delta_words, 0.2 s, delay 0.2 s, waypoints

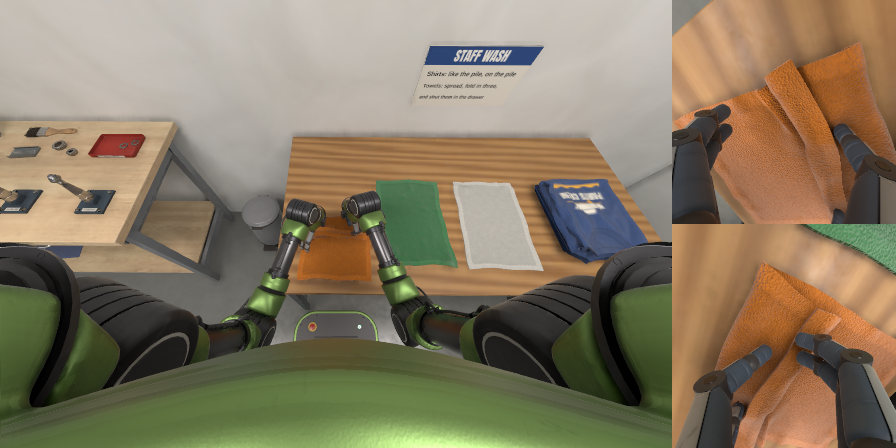R 67 810 398, 6 99 -10, 51 -12 -85, 26, tips 0 -22 145, 12 21 146, -12 21 146. L -86 812 360, -9 99 -15, 50 17 85, 114, tips 0 65 145, 12 -66 147, -12 -66 147. Base. Head 0 63. Camera 1663, 0 89 45, 100 0 0

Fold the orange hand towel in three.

R up 10 open 1i500500500m500500500 L right 2 up 4 away 4 tipnear 1 close 10t500493500i500505500m500505500 B500500500 E498501
